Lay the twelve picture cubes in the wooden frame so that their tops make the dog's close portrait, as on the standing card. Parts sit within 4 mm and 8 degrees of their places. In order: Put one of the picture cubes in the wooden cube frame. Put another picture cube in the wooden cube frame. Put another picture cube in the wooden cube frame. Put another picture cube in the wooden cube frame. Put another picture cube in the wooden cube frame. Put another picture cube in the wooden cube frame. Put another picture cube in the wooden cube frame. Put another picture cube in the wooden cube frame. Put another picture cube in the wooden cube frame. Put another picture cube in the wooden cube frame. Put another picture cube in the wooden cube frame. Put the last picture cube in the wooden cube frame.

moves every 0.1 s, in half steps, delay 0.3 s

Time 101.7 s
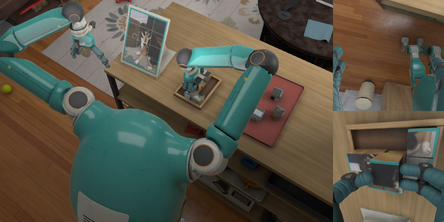C559 R518783453520595524443532424035t500471631i512522630m488522630e561695400 L413741455501600500589500455126t500575645i512426647m488426647e345705430

Rt500495500i500505500m500505500
hold
R501500502498500501500t500499499i500504500m500504500
R501500502494500505500t500502499
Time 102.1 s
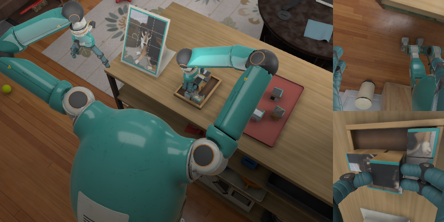C559 R518783453520595524443531424040t500468631i512525630m488525630e561695400 L413741455501600500589500455126t500575645i512426647m488426647e345705430

R503498503488500510500t500503499m500502501
R503496503481500514500
R504494502478502517500i500500501
R504496502479502518500
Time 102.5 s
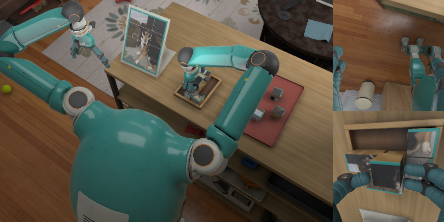C559 R518783454515597518442523422043t500469630i512529630m488529630e563696400 L413741455501600500589500455126t500575645i512426647m488426647e345705430

R504496505482500516500
R503498503486500512500
R501498502491500508500
hold
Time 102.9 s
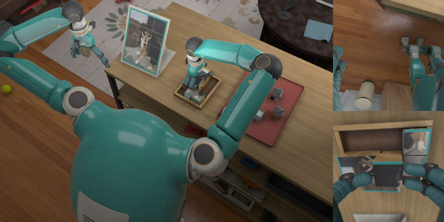C559 R519782454504600504440506420043t500469630i512529631m488529631e566700400 L413741455501600500589500455126t500575645i512426647m488426647e345705430

hold
hold
Rt500506500i500495500m500495500
hold
